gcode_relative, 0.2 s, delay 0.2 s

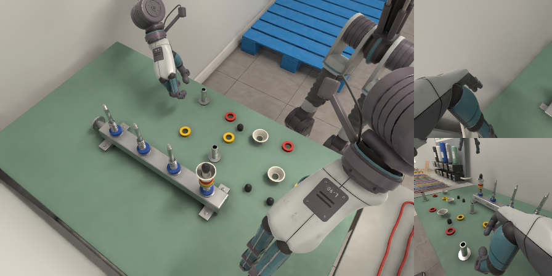R 530 -293 71, -30 34 -89, 74 67 0, 19, tips 24 31 133, 25 85 135, 8 54 93. L 730 242 323, 0 0 -100, -100 0 0, 119, tips 21 13 152, 30 -130 154, 6 -130 154. Base. Camera 900 271 794, -35 -43 -83, -77 64 -2

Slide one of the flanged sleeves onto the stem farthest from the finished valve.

T1 G91 G1 X-1.1 Y0.2 Z-0.7 A0.0 B0.2 C0.3 S18.4
